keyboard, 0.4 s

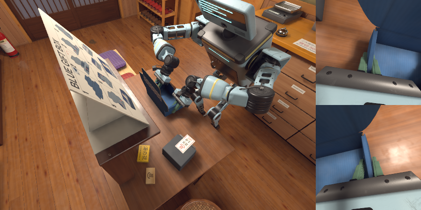R -23 756 723, -49 82 -29, -52 -1 86, 23. L 85 758 548, -50 81 -30, -52 -1 86, 9. Base. Camera 784, 0 79 61, 100 1 0

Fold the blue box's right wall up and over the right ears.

R> a3 r2 w3 j1 x23 L> x4
